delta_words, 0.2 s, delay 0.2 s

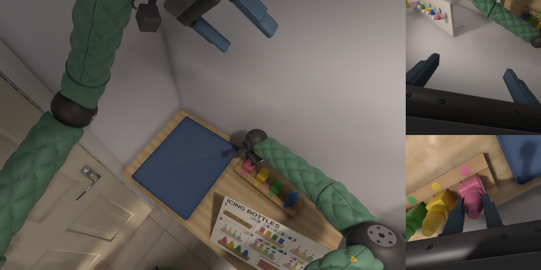R 156 1043 442, 0 100 0, -54 0 84, 30. L 47 258 323, 72 67 -18, -48 68 55, 110. Base. Camera 1169, -5 87 49, 100 6 0

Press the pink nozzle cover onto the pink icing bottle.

R left 1 down 9 near 1 tipaway 0 close 11 L near 1 B500500500
